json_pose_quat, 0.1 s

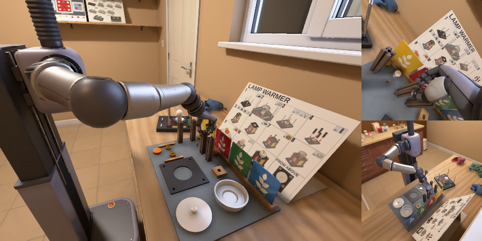R 531 -229 112, 0 0 -100, 100 2 0, 17, tips 13 23 105, 20 52 106, 5 52 106, -8 34 55. Base. Camera 232 -715 458, 33 82 -47, 93 -36 2
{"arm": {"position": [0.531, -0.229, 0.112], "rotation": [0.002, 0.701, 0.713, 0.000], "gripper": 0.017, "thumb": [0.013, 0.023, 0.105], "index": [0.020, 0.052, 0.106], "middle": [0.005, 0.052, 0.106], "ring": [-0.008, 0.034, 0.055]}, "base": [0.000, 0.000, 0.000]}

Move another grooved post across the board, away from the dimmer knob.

{"arm": {"position": [0.531, -0.229, 0.115], "gripper": 0.000, "thumb": [0.015, 0.038, 0.100], "index": [0.019, 0.047, 0.104], "middle": [0.005, 0.047, 0.103], "ring": [-0.008, 0.034, 0.052]}}
